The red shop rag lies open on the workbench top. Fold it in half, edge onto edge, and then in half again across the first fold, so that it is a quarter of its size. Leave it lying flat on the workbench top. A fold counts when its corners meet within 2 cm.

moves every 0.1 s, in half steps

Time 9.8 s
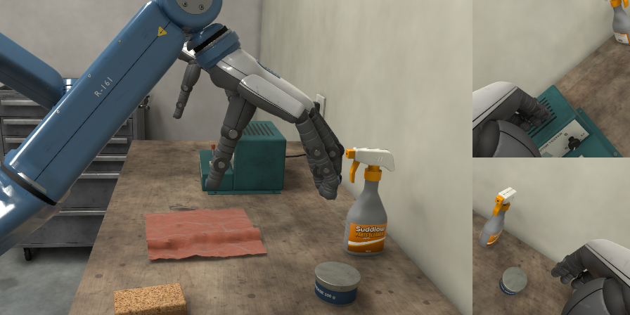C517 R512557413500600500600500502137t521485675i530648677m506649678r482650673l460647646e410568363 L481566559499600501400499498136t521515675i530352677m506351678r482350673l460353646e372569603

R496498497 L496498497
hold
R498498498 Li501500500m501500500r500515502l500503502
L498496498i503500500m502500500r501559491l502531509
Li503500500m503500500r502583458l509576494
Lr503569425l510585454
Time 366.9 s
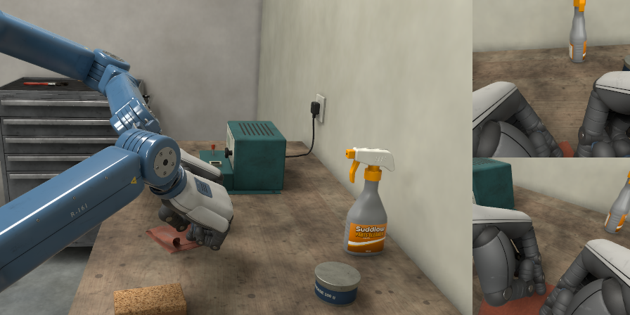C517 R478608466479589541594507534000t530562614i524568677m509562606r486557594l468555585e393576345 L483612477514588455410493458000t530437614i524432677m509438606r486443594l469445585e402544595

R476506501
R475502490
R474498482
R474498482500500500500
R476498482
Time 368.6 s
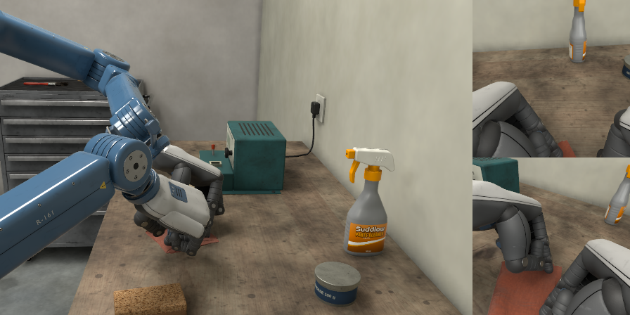C517 R468608462479589541594507534000t530562614i524568677m509562606r486557594l468555585e386577338 L483612477514588455410493458000t530437614i524430677m509438606r486443594l469445585e402544595

R513468492 L499474510i498490502
R526464486 L499464522i499495501
R544470476 L501468536i500502499
R552482473 L500478544i501504499e483476532
R550492473 L500490542i500501500
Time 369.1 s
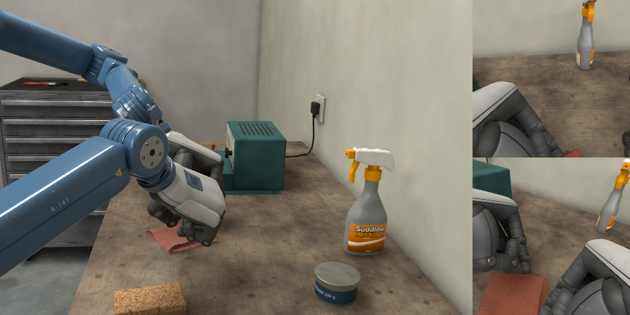C517 R476602458478589540594507534000t530562614i524568677m509562606r486557594l468555585e390573338 L484605485514588455410493458000t530437614i525433676m509438606r486443594l469445585e399539601

R540494477 L499494534
R527498484 L499498522i500499500
R516498490 L498498512
R505498495 L497498504
hold
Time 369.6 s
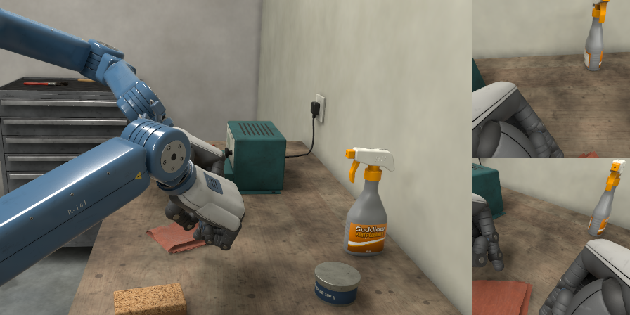C517 R483601455478589541594507534000t530562614i524568677m509562606r486557594l468555585e393571339 L484605490514588455410493458000t530438614i525434676m509438606r486443594l469445585e396537605

Li499498501
hold
R498500498
R506500503 L500498498
R513500510 L507500497
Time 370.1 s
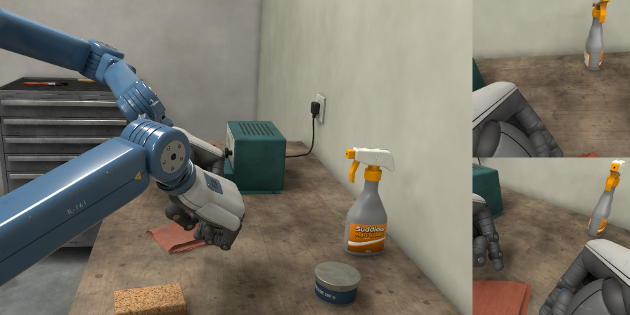C517 R484601455479589541594507534000t530562614i524568677m509562606r486557594l468555585e393571339 L484605490514588455410493458000t530437614i524432677m509438606r486443594l469445585e396537605

R527504524 L511502494
R537510536 L516504490
R538516548 L514510484
R531520551 L509514477
R516522547 L500518472e518512474
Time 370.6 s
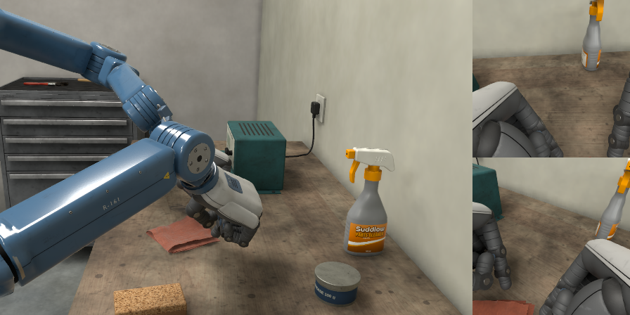C517 R492605465477589541593508535000t530562614i524568677m509562606r486557594l468555585e400572350 L488607487514588455410492458000t530437614i524432677m509438606r486443594l469445585e398539601

R505520537 L497518475
R499512524 L495514481
R498508512 L494512487
R497502504
hold
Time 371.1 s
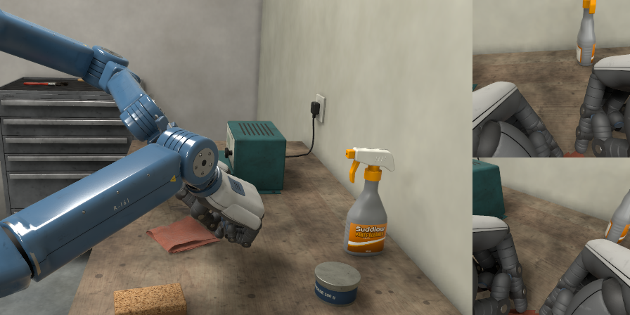C517 R493609471478589540594507534000t530562614i524568677m509562606r486557594l468555585e401574355 L487611484514588455410493458000t530437614i524432677m509438606r486443594l469445585e400542598

hold
hold
L496498497
L498500498
L498502498
hold
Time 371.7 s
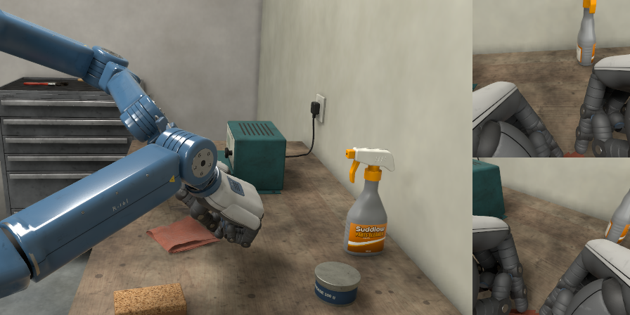C517 R493609471479589541594507534000t530562614i524568677m509562606r486557594l468555585e401574355 L487612484514588455410493458000t530437614i524432677m509438606r486443594l469445585e400542598

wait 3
L498500498
L498502498
hold
L496500497
L496500497
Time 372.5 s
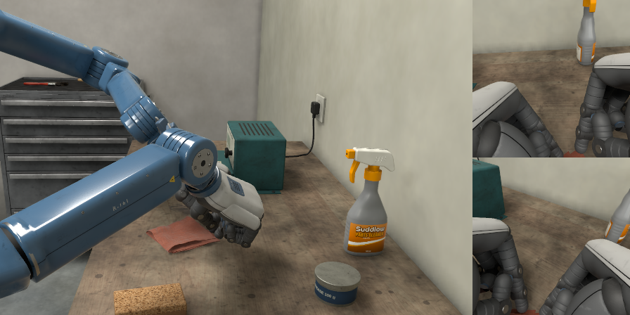C517 R493609471479589541594507534000t530562614i524568677m509562606r486557594l468555585e401574355 L487612483514588455410493458000t530437614i524432677m509438606r486443594l469445585e400542598

L498502498
L498502498
L498498498
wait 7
L496500497
L496502497
hold
L498502500
hold
hold
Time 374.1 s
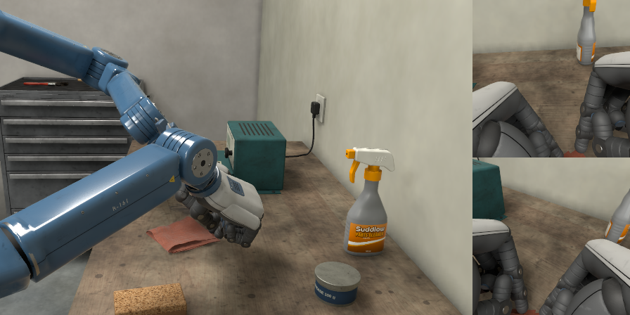C517 R493609471479589541594507534000t530562614i524568677m509562606r486557594l468555585e401574355 L487613484514588455410493458000t530437614i525433676m509438606r486443594l469445585e400543598

hold
R498500500
R498502500
R498504500 Li500499500
hold
Li500501500
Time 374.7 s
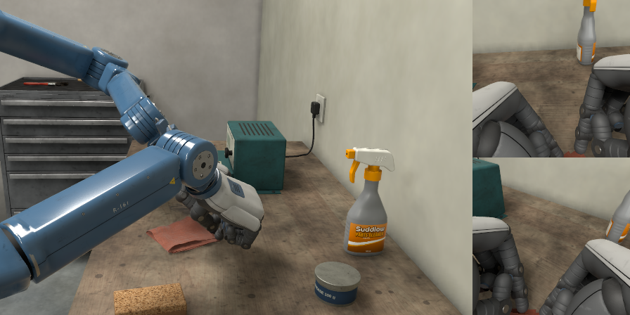C517 R493609472479589541594507534000t530562614i524568677m509562606r486557594l468555585e401574356 L488613484514588455410493458000t530437614i525433676m509438606r486443594l469445585e400543598

Li500500501
Li500501500
L496500497i500498500
Li499497501
R498500498 Li499496501
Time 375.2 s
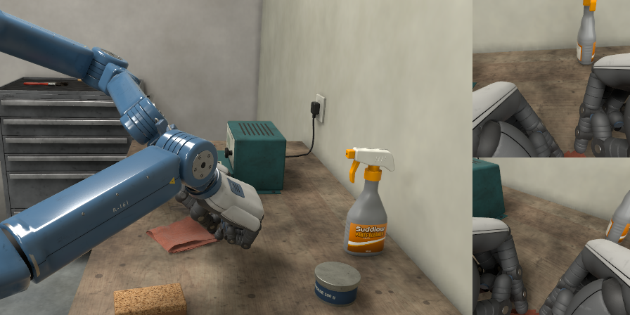C517 R493609471479589541594507534000t530562614i524568677m509562606r486557594l468555585e401575356 L487613484514588455410493458000t530438614i525434676m509438606r486443594l469445585e400543598

hold
R496502497 Li499496501
Li499495501
R498502500
Li499494502
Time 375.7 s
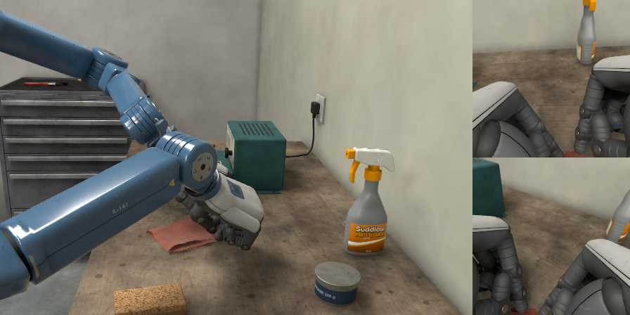C517 R493610472479589541594507534000t530562614i524568677m509562606r486557594l468555585e401575356 L487613484514588455410493458000t530438614i525434676m509438606r486443594l469445585e400543598

R498502500
R498498498 L498498498i499494502
hold
Ri500501500 Li499495501
hold
Ri500499500
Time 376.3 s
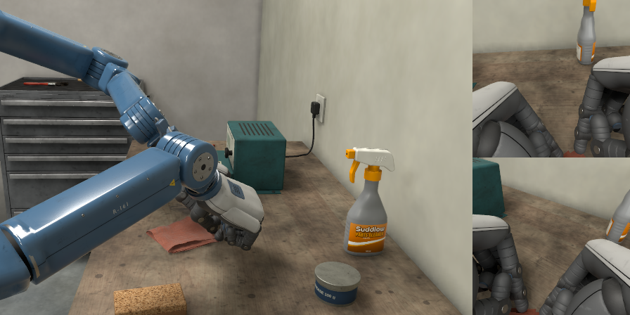C517 R493610472479589541594507534000t530562614i525568677m509562606r486557594l468555585e401575356 L487613484514588455410493458000t530437614i524432677m509438606r486443594l469445585e400543598

R496498497i499503501 Li499494502
Ri500502501 Li499493502
R496500497i500501500 Li499494502
Ri500499500
R498502498i500497499 Li499496501
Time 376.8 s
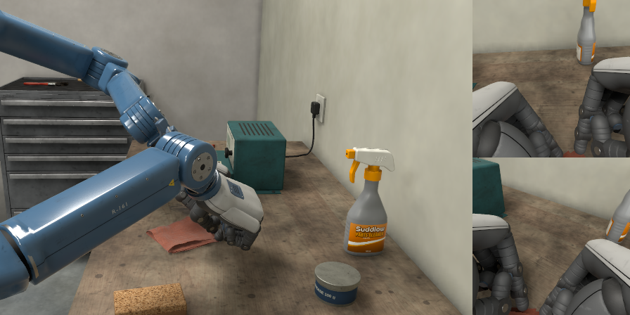C517 R493610471479589541594507534000t530562614i524568677m509562606r486557594l468555585e401575356 L487612484514588455410493458000t530437614i524431677m509438606r486443594l469445585e400543598

R498502500i500501500
R498500502i500499500
R495500503 Li499496501
R495500505i500502501 Li499496501
R495500505i500501500
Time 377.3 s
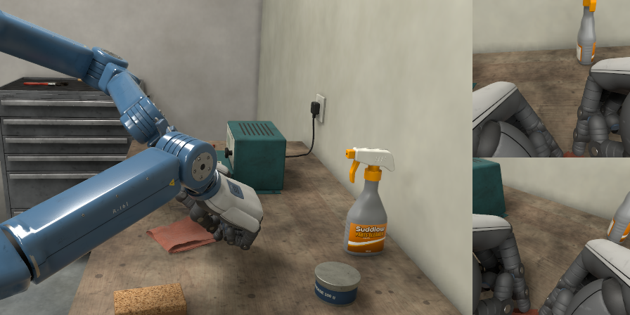C517 R493610472479589541594507534000t530562614i525566676m509562606r486557594l468555585e401575356 L487613484514588455410493458000t530437614i524432677m509438606r486443594l469445585e400543598

R497500506
R497500504i499500500
R498498502i500499500
Ri500499500
Ri499503501 Li499496501
hold
R498496498i499504501
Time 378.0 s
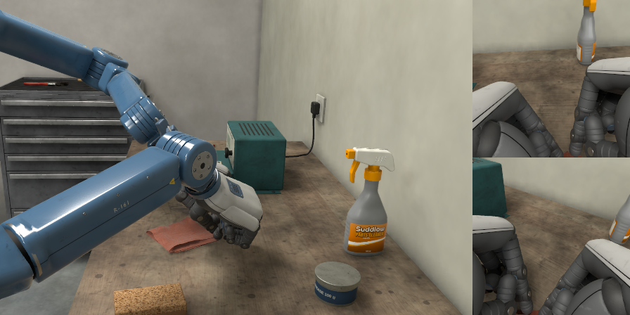C517 R493610474479589541594507534000t530562614i525566676m509562606r486557594l468555585e401575357 L487613484514588455410493458000t530437614i524432677m509438606r486443594l469445585e400543598

R498488498
R499480494
R499476478
R499480465i500502501
R499486465
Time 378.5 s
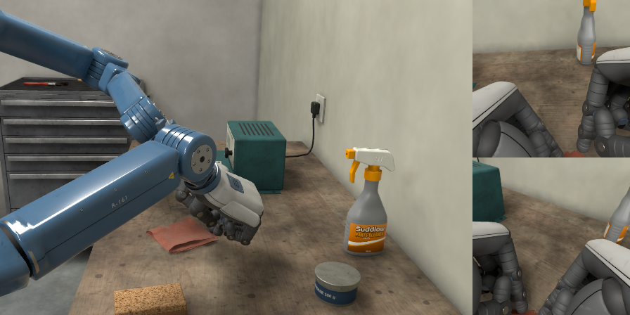C517 R493607470479589540594507534000t530562614i525566676m509562606r486557594l468555585e401574354 L487613484514588455410493458000t530437614i524432677m509438606r486443594l469445585e400543598

R497494479
R497498490
hold
hold
L496486497
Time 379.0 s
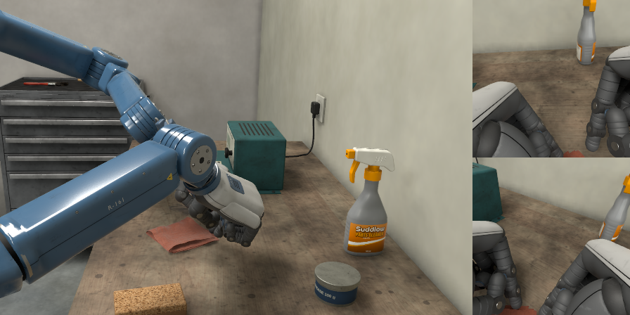C517 R493606467479589541594507534000t530562614i525568677m509562606r486557594l468555585e400573352 L487613484514588455410493458000t530437614i524432677m509438606r486443594l469445585e400543598

L498474502
L499462520i500498501
L497464536i500499500
L497472538i500501500
L498486526i500501500
